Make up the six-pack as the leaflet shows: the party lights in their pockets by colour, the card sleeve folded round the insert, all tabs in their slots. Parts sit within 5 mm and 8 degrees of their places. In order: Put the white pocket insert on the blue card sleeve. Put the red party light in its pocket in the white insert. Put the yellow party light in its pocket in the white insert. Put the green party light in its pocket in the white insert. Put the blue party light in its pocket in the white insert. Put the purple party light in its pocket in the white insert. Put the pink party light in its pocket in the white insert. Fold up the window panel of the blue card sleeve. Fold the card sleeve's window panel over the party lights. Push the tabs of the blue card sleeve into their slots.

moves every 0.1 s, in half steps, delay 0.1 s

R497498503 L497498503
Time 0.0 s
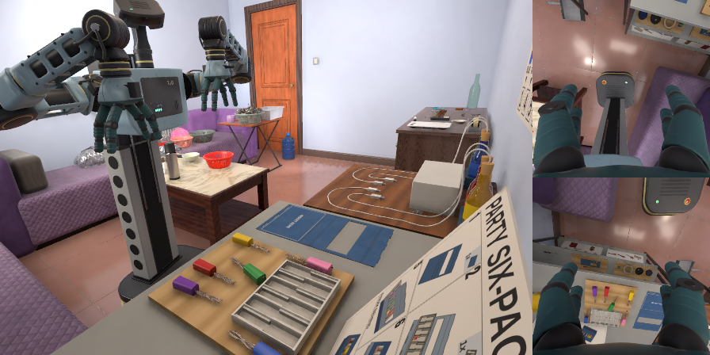C520 R419536405500600500541500591112t519434631i519566631m481566631r481434631e350513412 L460526484500600500459500409112t519566631i519434631m481434631r481566631e473498554

B503499499
B509496496
R502500501 L502500501 B518492492
B528487488
B536483485
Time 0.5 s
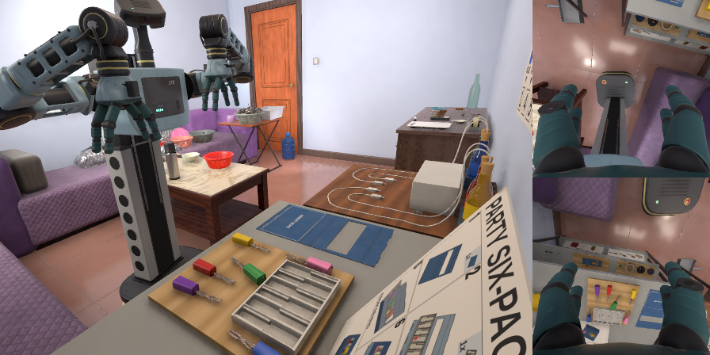C520 R420535401500600500542500591112t519434631i519566631m481566631r481434631e352513409 L463525479500600500458500409112t519566631i519434631m481434631r481566631e476498550

B543480482
B548478479
B552476477
B554475477
B555475477
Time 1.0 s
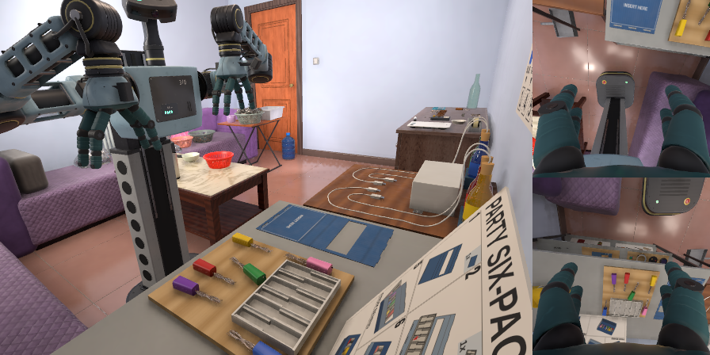C520 R428536376500600500549500587112t519434631i519566631m481566631r481434631e360513391 L476526450500600500451500413112t519566631i519434631m481434631r481566631e493498523

B553476477
B550477478
B546478480
B541481482
B534485485
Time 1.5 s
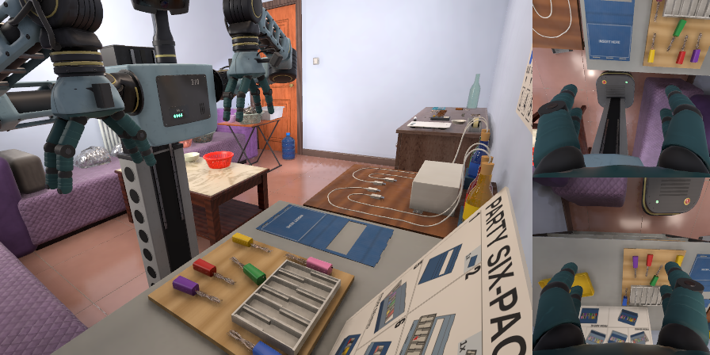C520 R434536351500600500555500583112t519434631i519566631m481566631r481434631e367513369 L487526422500600500445500417112t519566631i519434631m481434631r481566631e511498489

B526489489
B516493493
B507497497
L496498507
hold
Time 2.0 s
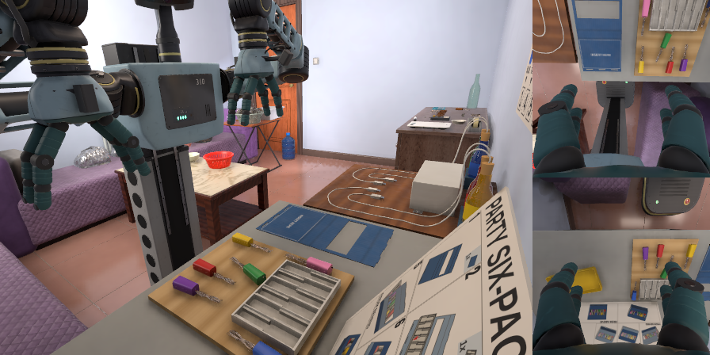C520 R436536339500600500558500581112t519434631i519566631m481566631r481434631e369513360 L491526408500600500442500419112t519566631i519434631m481434631r481566631e518498475

hold
hold
hold
hold
hold
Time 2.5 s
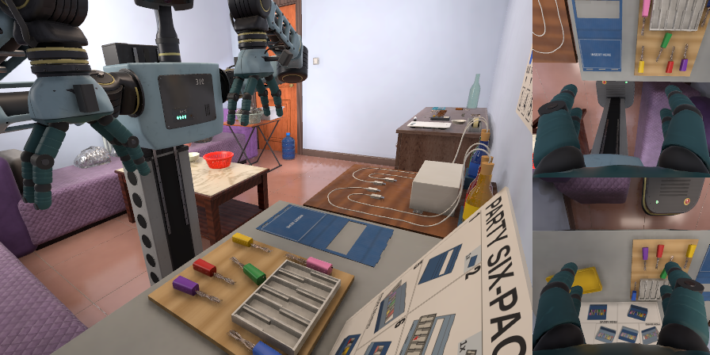C520 R436536339500600500558500581112t519434631i519566631m481566631r481434631e369513360 L491526408500600500442500419112t519566631i519434631m481434631r481566631e518498474

R499498504
R500500503 L500500503
Re495486503 L500502503e501496498
Re489470504 Le504490501
Re484456507 Le506484502
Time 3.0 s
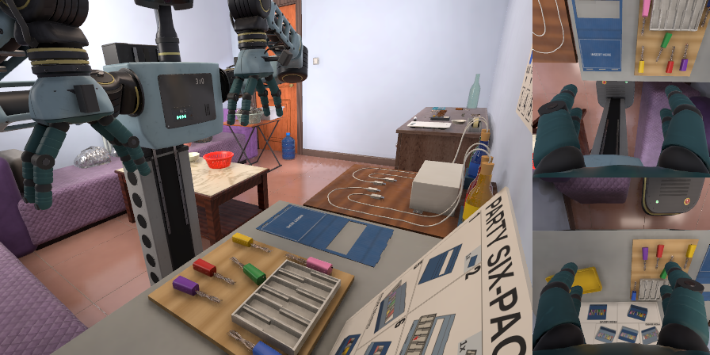C520 R436536339500600500558500581112t519434631i519566631m481566631r481434631e369513360 L491526408500600500442500419112t519566631i519434631m481434631r481566631e518498475

Re482450509 Le507480504
Re484448507 Le506478502
Re487448507 Le506478502
Re488454506 L499498502e504480501
R497498503e492464504 Le504484501
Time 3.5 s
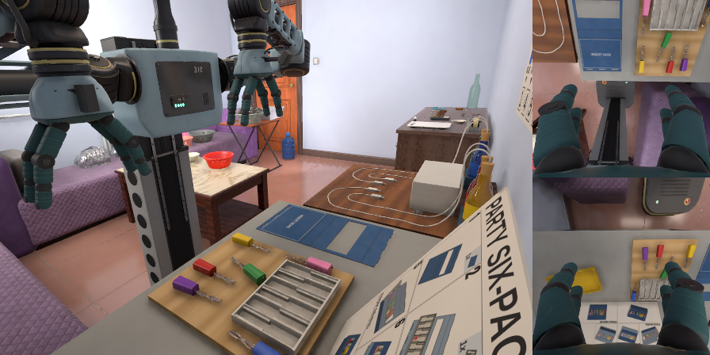C520 R436536339500600500558500581112t519434631i519566631m481566631r481434631e366503361 L491526408500600500442500419112t519566631i519434631m481434631r481566631e520494475

Re496476502
hold
hold
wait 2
Rt500498499i500502499m500502499r500498499
Rt500491496i500510496m500510496r500490496
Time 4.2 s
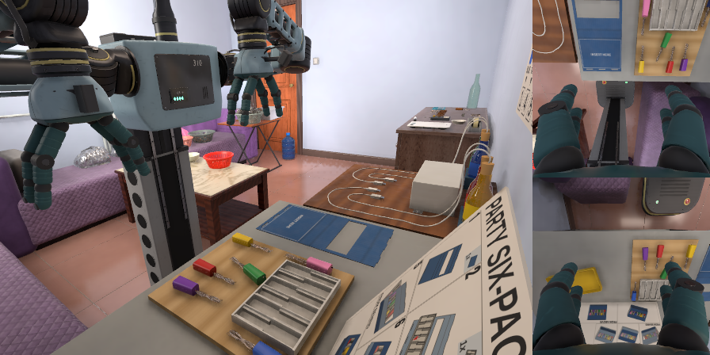C520 R435536339500600500558500581112t519434631i519566631m481566631r481434631e364498362 L491526408500600500442500419112t519566631i519434631m481434631r481566631e520492476

Rt500481489i500520489m500520489r500480489
Rt500476484i500525484m500525484r500475484
Rt500480485i500521484m500521484r500479484
Ri500513489m500513489r500487489
hold
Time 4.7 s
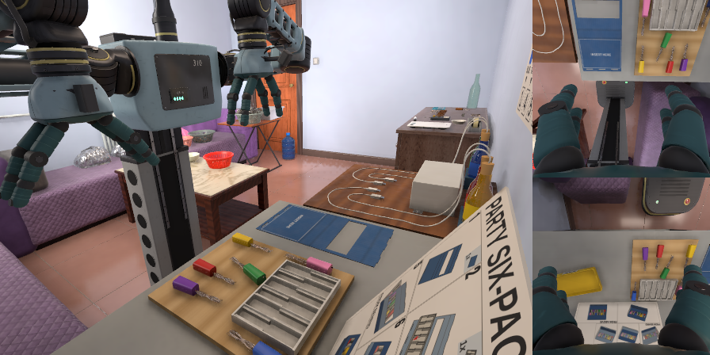C520 R435536339500600500558500581112t519411617i519588618m481588618r481412618e364498362 L491526408500600500442500419112t519566631i519434631m481434631r481566631e520492476

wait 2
Rt500496497
R513504503500512500500t500513508i500487508m500487508r500513508 L512502517e510496513
R537516505500534500500t500513508 L531510544e530486545
R562530507500556500500i500487508m500487508r500513508e560554474 L554518573e548478580
R581540509500572500500t500501501i500498502m500498502r500502502 L572524595e556486605
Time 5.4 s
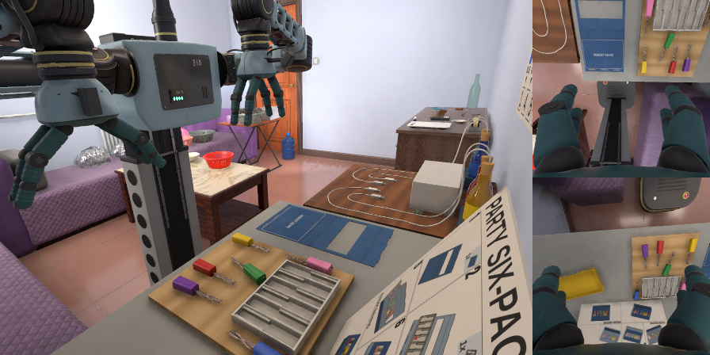C520 R437537339500600500563500577112t519417621i519585620m481585620r481415620e366499361 L493526410500600500442500419112t519566631i519434631m481434631r481566631e522491478

R588546510500580500500t500505502i500490505m500490505r500510505 L582528608
R589546508498584499500t500504503i500495503m500495503r500505503 L585528614
R590546506497586500500t500509504i500487506m500487506r500513506 L587530615
R592546508497586500500t500502501i500499501m500499501r500501501 L587530615
R592548508497586500500t500505502i500491504m500491504r500509504 L589530616
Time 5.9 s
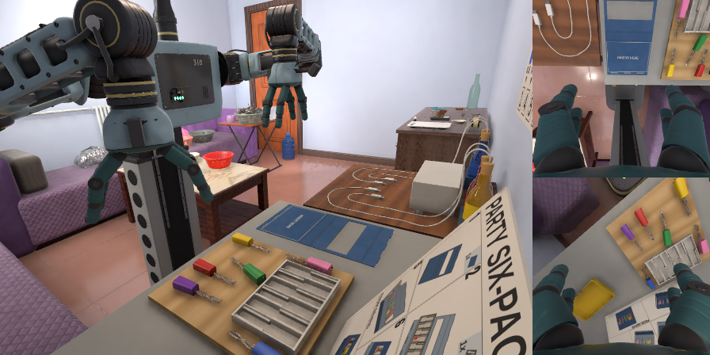C520 R457547340500600501596500527112t519426626i519573626m481573626r481427626e383512356 L511533432500600499442499419112t519566631i519434631m481434631r481566631e533492502

R592546508498584499500t500497499i500503499m500503499r500496499 L589530616
R592548508498584499500t500502501i500495502m500495502r500505502 L589530616
R592546508497584497500t500497499i500505498m500505498r500495498 L587532615
R585552507496578499500 L587532615
R572562507496568499500 L587530615
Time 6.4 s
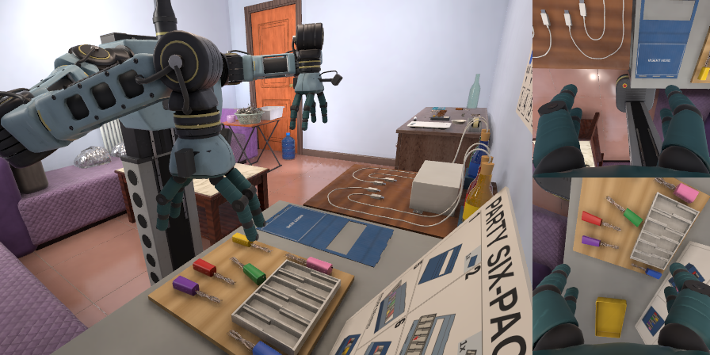C520 R474556341499600501596501473112t519427626i519570628m481570628r481429628e402520357 L528539453500600499442499419112t519566631i519434631m481434631r481566631e535497529

R550570505498550499500 L581528607
R529576503 L566522590
R512568502498512499500 L546516564
R503552500 L525508536
R498530499
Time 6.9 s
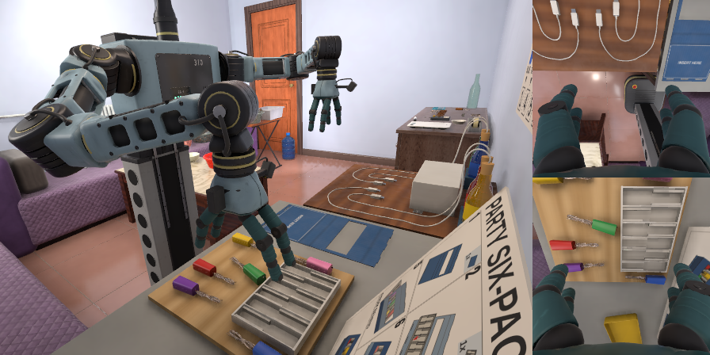C520 R484571342499600501582501443112t519425626i519575626m481575626r481425626e411526361 L544544474499600500442499419112t519566631i519434631m481434631r481566631e529499547

hold
R497504500498500499500
hold
hold
hold
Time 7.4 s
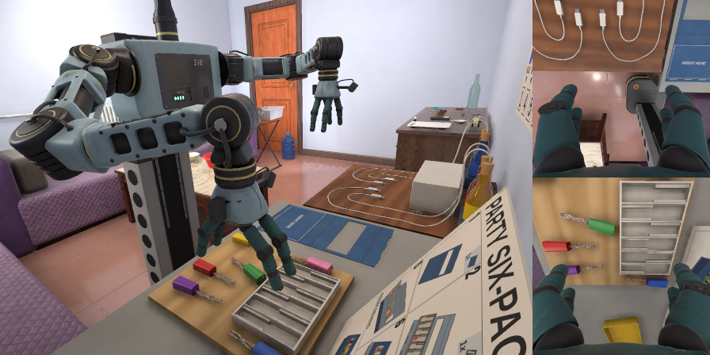C520 R484574341499600500582500443112t519425626i519575626m481575626r481425626e411527361 L545545475500600500442500419112t519566631i519434631m481434631r481566631e528499549

hold
hold
R496498502 L497498503
hold
hold
L497498500
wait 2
B504501500
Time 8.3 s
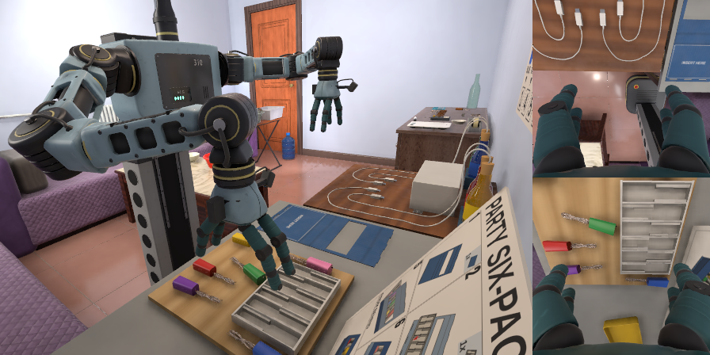C520 R484574341500600500582500443112t519425626i519575626m481575626r481425626e410527361 L545544475500600500442500419112t519566631i519434631m481434631r481566631e528499549

B513505500
B525510500
B531513500
B528512500
B518507500
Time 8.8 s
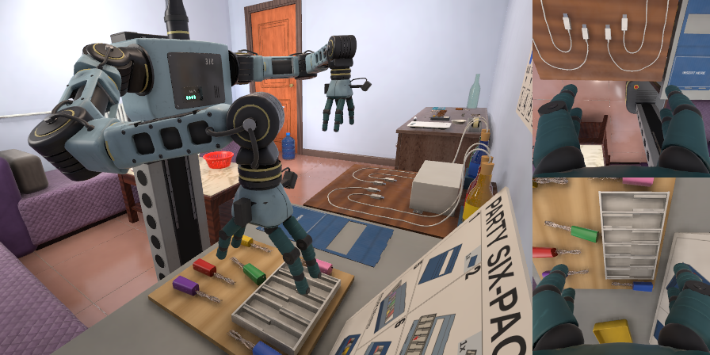C520 R496574338499600500582501443112t519425626i519575626m481575626r481425626e420527359 L557545472500600500442500419112t519566631i519434631m481434631r481566631e538499546

hold
hold
hold
hold
hold
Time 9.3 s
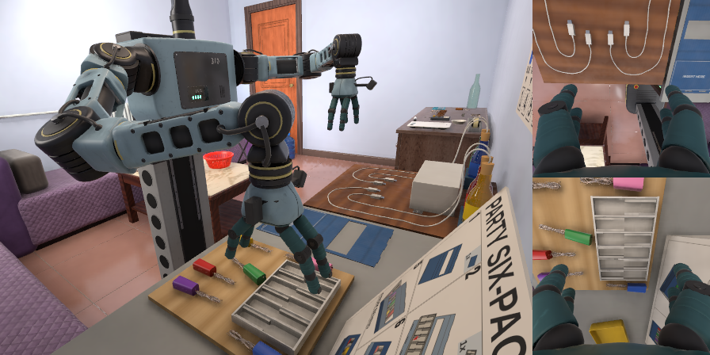C520 R497573338500600500582500442112t519425626i519575626m481575626r481425626e424527357 L558544471500600500442500419112t519566631i519434631m481434631r481566631e542499546

hold
hold
hold
hold
hold
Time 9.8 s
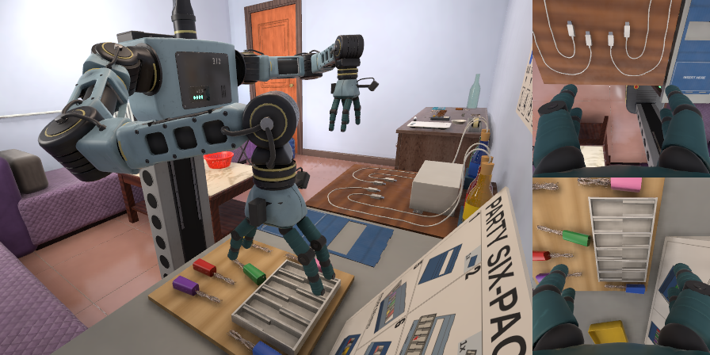C520 R498574338500600500582500442112t519425626i519575626m481575626r481425626e424527358 L559544471500600500442500419112t519566631i519434631m481434631r481566631e542499545

hold
R500520500
R498538499500502500500
R498552499
R498550499
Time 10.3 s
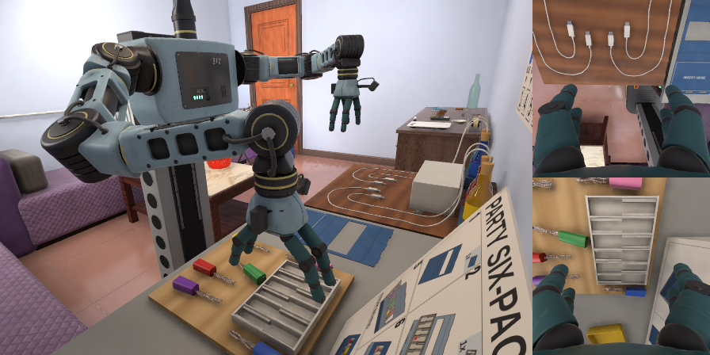C520 R498578338499600500582501442112t519425626i519575626m481575626r481425626e425528358 L559544471500600500442500419112t519566631i519434631m481434631r481566631e542499545

R498536499500502497500
R497524500
hold
hold
R499500502500500500500
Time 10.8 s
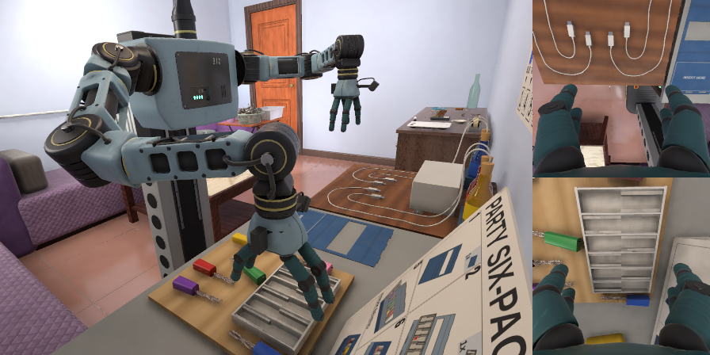C520 R498584337500600500581500441112t519425626i519575626m481575626r481425626e424531359 L559544471500600500442500419112t519566631i519434631m481434631r481566631e542499545

hold
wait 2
R499522502
R499544502
R497556500
R497552500
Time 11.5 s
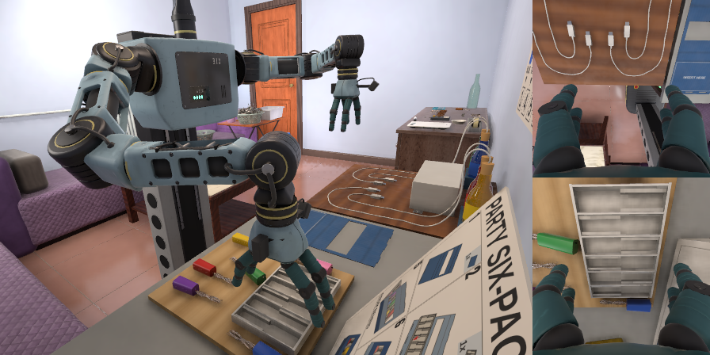C520 R498588337500600500581500441112t519425626i519575626m481575626r481425626e425532360 L559544471500600500442500419112t519566631i519434631m481434631r481566631e542499545

R497534500
hold
hold
Rt500506504i500494504m500494504r500507504
R499500502t500512505i500488505m500488505r500513505
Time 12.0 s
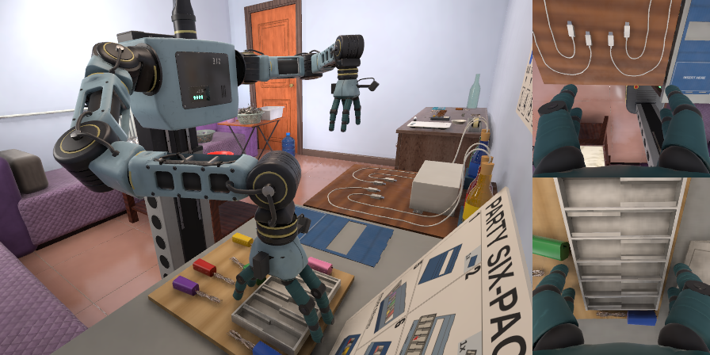C520 R498594337500600500581500441112t519425626i519575626m481575626r481425626e425534361 L559544471500600500442500419112t519566631i519434631m481434631r481566631e542499545

Rt500512505i500487505m500487505
Rt500501500i500498501m500498501r500501501
Rt500508503i500487504m500487504r500512504
Rt500514504i500479505m500479505r500520505
Rt500518504i500473505m500473505r500526505
R497500500t500516504r500525505
